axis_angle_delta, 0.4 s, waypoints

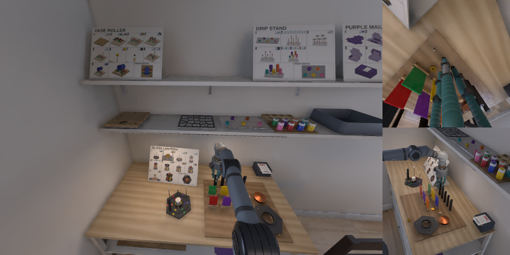R 746 14 97, 3 0 -100, 100 0 3, 32. Base. Camera 32 173 918, 88 5 -47, 5 -100 0

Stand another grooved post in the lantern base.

position: 0.2 0.0 -1.2; rotation: -0.18 -0.98 -0.01 0.5
